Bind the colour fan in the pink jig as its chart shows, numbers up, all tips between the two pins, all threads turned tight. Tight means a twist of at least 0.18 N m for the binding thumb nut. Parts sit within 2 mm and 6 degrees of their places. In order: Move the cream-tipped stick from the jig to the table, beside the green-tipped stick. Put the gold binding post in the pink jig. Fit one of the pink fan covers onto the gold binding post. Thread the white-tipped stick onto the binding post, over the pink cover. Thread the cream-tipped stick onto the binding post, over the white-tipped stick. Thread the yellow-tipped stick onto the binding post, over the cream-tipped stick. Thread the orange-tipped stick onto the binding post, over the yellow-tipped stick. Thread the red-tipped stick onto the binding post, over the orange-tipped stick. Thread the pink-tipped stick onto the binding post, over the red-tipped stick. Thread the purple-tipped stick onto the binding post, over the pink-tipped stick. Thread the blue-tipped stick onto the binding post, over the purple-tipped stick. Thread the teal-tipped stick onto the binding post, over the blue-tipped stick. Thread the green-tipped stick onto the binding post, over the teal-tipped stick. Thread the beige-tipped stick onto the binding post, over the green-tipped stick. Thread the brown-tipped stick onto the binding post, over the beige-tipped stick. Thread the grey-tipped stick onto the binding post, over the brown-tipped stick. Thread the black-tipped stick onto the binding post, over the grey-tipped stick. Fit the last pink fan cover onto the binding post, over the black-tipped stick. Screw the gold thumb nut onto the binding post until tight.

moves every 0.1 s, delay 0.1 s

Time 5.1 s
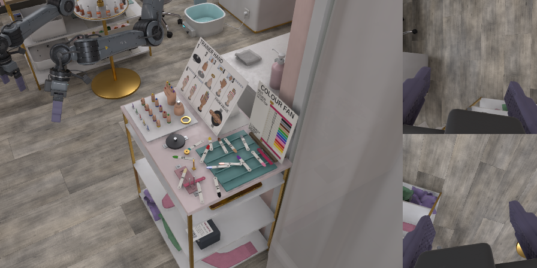C546 R290774593500600500414500551094e338715669 L373728490479584450475545586094e450696573

L489495493488533488500e516472475
L490498499489535485500e512471477
L494501503491536482500e509469479
L501504505492536481500e508468481
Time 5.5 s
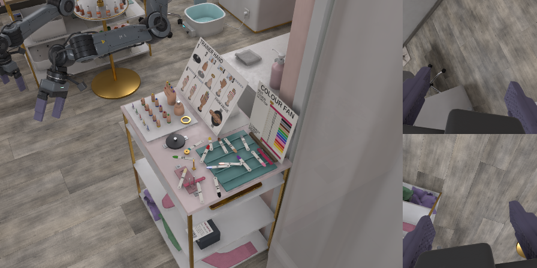C546 R290774593500600500414500551094e338715669 L367725487468579448527560575094e457683562

L512507504493534480500e509469483
L524511502495532478500e511469485
L534512499498530478500e510468486
L544512497500527479500e512468488
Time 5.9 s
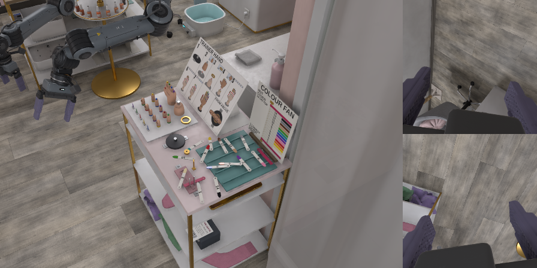C546 R290774593500600500414500551094e338715669 L372728488469584457577549540094e461669554

L554511495502525479500e512469490
L561509495504522479500e512469492
L566505496506519481500e514471494
L569502497507516483500e516474496
